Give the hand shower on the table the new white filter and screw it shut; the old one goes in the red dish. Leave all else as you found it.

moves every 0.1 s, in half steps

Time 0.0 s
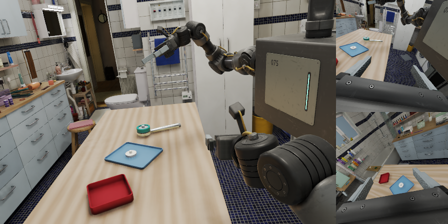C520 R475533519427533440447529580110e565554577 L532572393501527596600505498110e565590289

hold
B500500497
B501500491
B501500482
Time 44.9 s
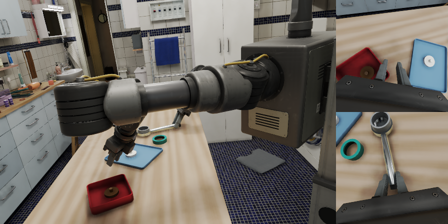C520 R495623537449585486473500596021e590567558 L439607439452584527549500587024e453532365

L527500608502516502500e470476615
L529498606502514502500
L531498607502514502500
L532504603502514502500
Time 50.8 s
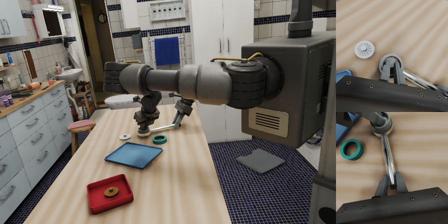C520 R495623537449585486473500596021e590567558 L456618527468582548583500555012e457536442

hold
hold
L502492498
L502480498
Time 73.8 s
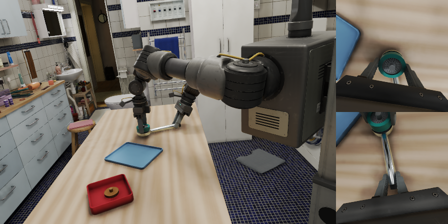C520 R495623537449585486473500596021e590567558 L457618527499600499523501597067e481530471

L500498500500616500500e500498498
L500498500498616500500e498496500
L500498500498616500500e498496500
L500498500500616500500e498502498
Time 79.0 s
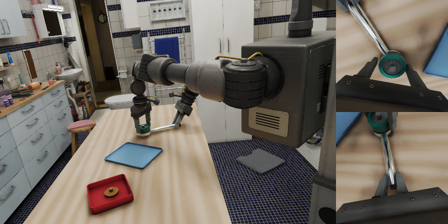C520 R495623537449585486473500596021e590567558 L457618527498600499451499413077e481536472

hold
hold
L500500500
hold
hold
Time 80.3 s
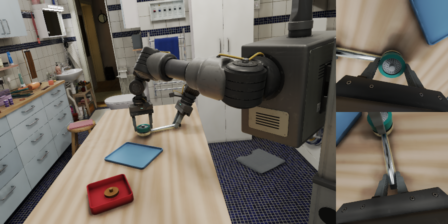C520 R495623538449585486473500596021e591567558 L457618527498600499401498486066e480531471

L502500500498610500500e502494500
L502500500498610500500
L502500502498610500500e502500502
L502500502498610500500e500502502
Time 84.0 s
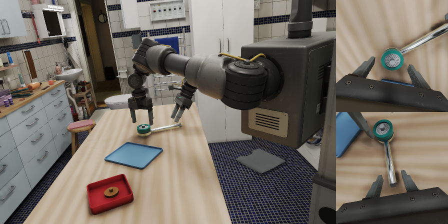C520 R496612538449585486473500596050e590561560 L457609527498600500587501451090e480523470

R544416540e542426539 L454428462513500508500
R557424549e555424543 L440438450517500510500
R557432549e558436537 L440450448517500510500
R546448540e551450526 L452462460513500508500
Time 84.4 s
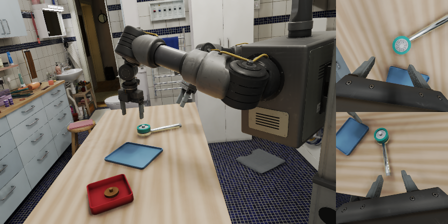C520 R506596547449585486473500596050e600546568 L446596518492599510587512451090e468512453

R533466530e534456518 L467476474509500505500
R516482516 L483488488
hold
R500498500 L498498500
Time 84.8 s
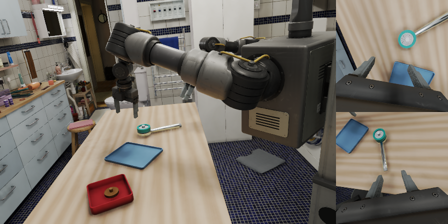C520 R510592551449585486473500596050e604540570 L442593514489598514586516452090e465509446

hold
hold
hold
hold
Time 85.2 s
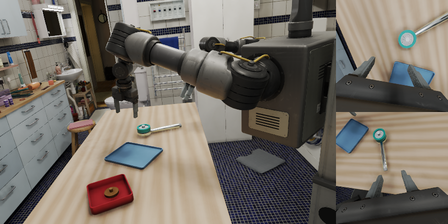C520 R510592551449585486473500596050e605540570 L442593514489598514586516452090e465509446

R500502498
hold
hold
hold
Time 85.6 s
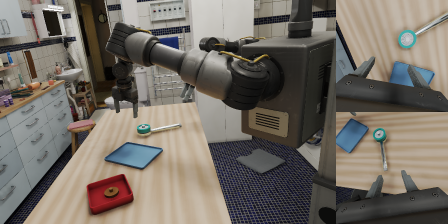C520 R510592551449585486473500596050e605541570 L442593514489598514586516452090e465509446

hold
hold
hold
hold
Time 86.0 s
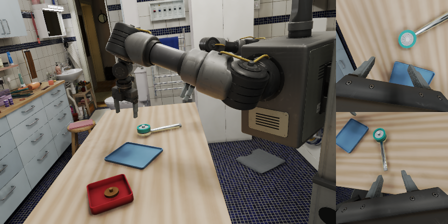C520 R510592551449585486473500596050e605541570 L442593514490598514586516452090e465509446

hold
hold
hold
hold
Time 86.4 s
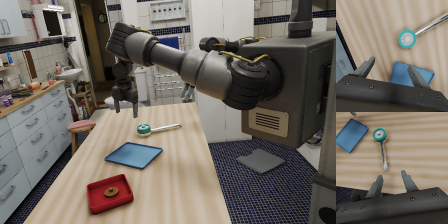C520 R510592551449585486473500596050e605541570 L442593514490598514586516452090e465509446

done
